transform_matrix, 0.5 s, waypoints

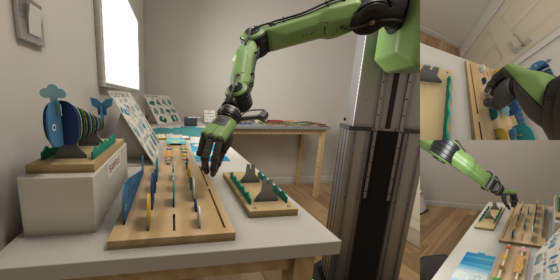R 380 -568 79, 12 -18 -98, 97 -21 16, 14, tips 15 32 125, 24 61 125, 6 61 125, -10 40 66. Base. Camera 904 -457 250, -96 -22 -18, -23 97 3
matrix: 0.230 0.966 0.121 0.380 0.962 -0.207 -0.178 -0.568 -0.147 0.158 -0.977 0.079; gripper: 0.014; thumb: 0.015 0.032 0.125; index: 0.024 0.061 0.125; middle: 0.006 0.061 0.125; ring: -0.010 0.040 0.066
base: 0.000 0.000 0.000

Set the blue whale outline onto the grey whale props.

matrix: 0.706 0.707 0.042 0.406 0.661 -0.637 -0.396 -0.644 -0.253 0.307 -0.917 0.100; thumb: 0.015 0.033 0.125
